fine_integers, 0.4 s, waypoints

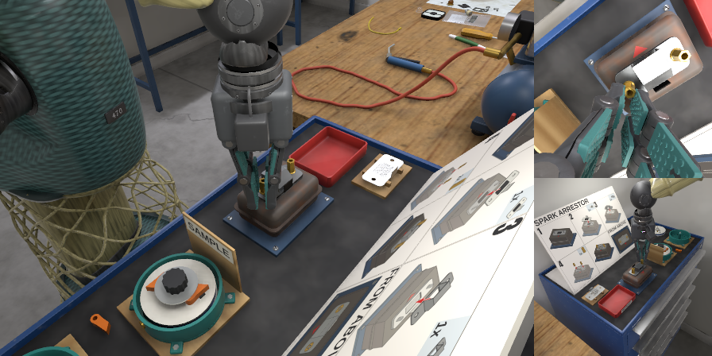R 700 -203 94, 0 1 -100, 90 43 1, 10. Camera 894 -517 438, -38 64 -67, 88 46 -5
69984,-20259,9367,-16765,-26566,-101,955

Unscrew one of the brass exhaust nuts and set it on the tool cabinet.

68734,-20450,9289,-23755,-20546,-136,2455
